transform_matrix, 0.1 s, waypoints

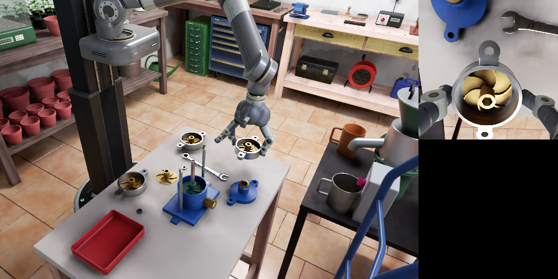R 679 -112 97, -1 0 -100, -100 9 1, 84, tips 0 -57 175, 30 105 173, 0 51 178, -30 100 175. Camera 889 -948 713, -32 75 -58, 90 42 5
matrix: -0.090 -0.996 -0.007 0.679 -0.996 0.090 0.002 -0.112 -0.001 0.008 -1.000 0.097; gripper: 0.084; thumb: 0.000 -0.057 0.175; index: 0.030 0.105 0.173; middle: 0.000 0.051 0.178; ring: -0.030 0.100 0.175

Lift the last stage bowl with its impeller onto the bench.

matrix: -0.090 -0.996 -0.001 0.681 -0.996 0.090 0.003 -0.106 -0.003 0.001 -1.000 0.046; gripper: 0.070; thumb: 0.000 -0.023 0.170; index: 0.030 0.109 0.169; middle: 0.000 0.000 0.163; ring: -0.030 0.099 0.175
